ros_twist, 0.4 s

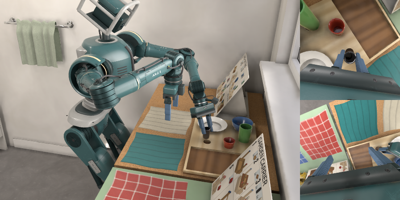R 404 -219 1028, 0 0 -100, 0 100 0, 110. L 529 -13 836, 35 -31 -89, -66 -75 1, 32. Base. Camera 657 -1284 1616, -28 85 -45, 95 31 0

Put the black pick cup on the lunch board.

right_twist: {linear: {x: 0.000, y: 0.000, z: 0.000}, angular: {x: 0.00, y: 0.00, z: 0.00}}
right_gripper: {position: 0.110}
left_twist: {linear: {x: 0.014, y: -0.021, z: -0.051}, angular: {x: 0.00, y: 0.01, z: 0.00}}
left_gripper: {position: 0.000}
cmd_vel: {linear: {x: 0.000, y: 0.000}, angular: {z: 0.000}}
